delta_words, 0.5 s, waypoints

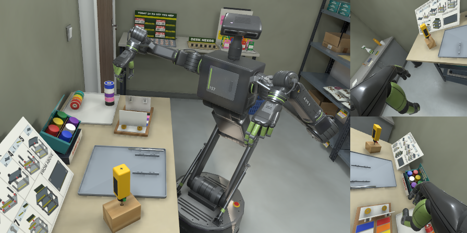R -188 528 1214, 1 100 0, -62 1 -79, 15, tips 18 26 112, 17 69 115, 6 43 81, -10 40 66, -21 39 60. L 329 529 809, -1 100 -1, 62 1 79, 74, tips 15 -2 124, 24 -91 125, 7 -91 125, -10 -40 66, -21 -39 59. Base. Camera 1652, 5 50 86, 100 -9 0

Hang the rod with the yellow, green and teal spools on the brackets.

R right 0 open 81t497461511i507537509m500563544r500500500l500499500 L right 0 open 1t500500500i500500500m500499500r500500500l500500501 B500500500
